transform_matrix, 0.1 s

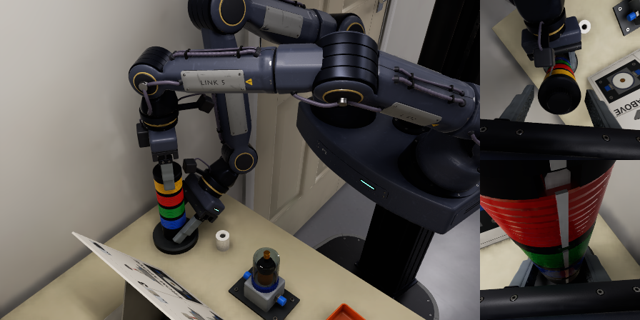R 551 -156 832, 77 -7 -64, -9 -100 0, 55. L 548 -155 1007, 0 0 -100, 39 92 0, 72. Base. Camera 822 477 1622, -44 -61 -66, -82 58 1
right matrix: 0.638 -0.087 0.765 0.551 -0.056 -0.996 -0.067 -0.156 0.768 0.000 -0.640 0.832; gripper: 0.055
left matrix: -0.919 0.393 -0.001 0.548 0.393 0.919 -0.004 -0.155 -0.001 -0.004 -1.000 1.007; gripper: 0.072
base: 0.000 0.000 0.000

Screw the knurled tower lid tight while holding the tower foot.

right matrix: 0.642 -0.083 0.762 0.552 -0.049 -0.997 -0.067 -0.156 0.765 0.006 -0.644 0.831; gripper: 0.045
left matrix: -0.994 0.107 -0.001 0.548 0.107 0.994 -0.004 -0.156 0.001 -0.004 -1.000 1.008
